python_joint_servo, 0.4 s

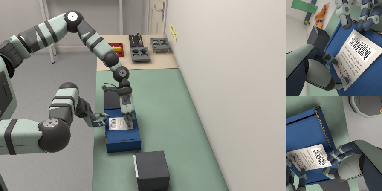R joints 91 3 84 103 62 28 157, 457 134 94, 77 54 -33, -38 -3 -93, 15, tips 13 25 105, 20 53 105, 6 53 105, -8 34 55. L joints 115 36 39 92 12 -23 -106, 549 154 70, 18 2 -98, -17 99 0, 22, tips 12 -15 105, 13 -63 105, 6 -36 62, -8 -34 55. Torso joints 799. Base. Camera 603 -710 878, 1 79 -61, 100 2 3
right.servo_j([1.594, 0.046, 1.470, 1.805, 1.079, 0.483, 2.745])
right.gripper.move(0.015)
right.move_thumb(0.013, 0.025, 0.105)
right.move_index(0.020, 0.053, 0.105)
right.move_middle(0.006, 0.053, 0.105)
right.move_ring(-0.008, 0.034, 0.055)
left.servo_j([2.000, 0.632, 0.678, 1.602, 0.218, -0.406, -1.849])
left.gripper.move(0.022)
left.move_thumb(0.012, -0.015, 0.105)
left.move_index(0.013, -0.063, 0.105)
left.move_middle(0.006, -0.036, 0.062)
left.move_ring(-0.008, -0.034, 0.055)
torso.move(0.799)
base.move(0.000, 0.000, 0.000)

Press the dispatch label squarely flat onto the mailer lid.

right.servo_j([1.631, 0.169, 1.485, 2.021, 1.138, 0.497, 2.850])
right.move_ring(-0.008, 0.033, 0.055)
left.servo_j([2.026, 0.645, 0.673, 1.639, 0.229, -0.395, -1.842])
left.gripper.move(0.021)
left.move_thumb(0.013, -0.016, 0.105)
left.move_index(0.012, -0.065, 0.105)
